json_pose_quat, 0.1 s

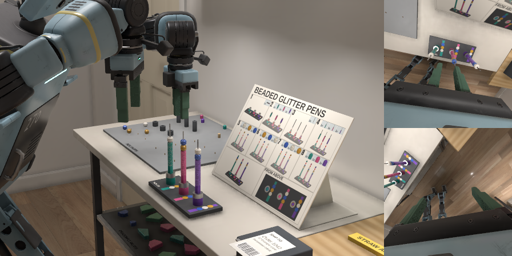R 424 -289 1133, 0 0 -100, 0 -100 0, 110. L 491 26 1038, 0 -1 -100, 57 -82 1, 28. Base. Camera 688 -1443 1454, -11 95 -30, 99 11 0
{"right": {"position": [0.424, -0.289, 1.133], "rotation": [0.002, -1.000, 0.000, -0.001], "gripper": 0.110}, "left": {"position": [0.491, 0.026, 1.038], "rotation": [0.004, 0.954, 0.299, 0.001], "gripper": 0.028}, "base": [0.000, 0.000, 0.000]}

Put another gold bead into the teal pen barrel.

{"right": {"position": [0.424, -0.288, 1.134], "rotation": [0.001, -1.000, 0.000, -0.001]}, "left": {"position": [0.474, 0.076, 1.027], "rotation": [0.003, 0.954, 0.300, -0.001]}}
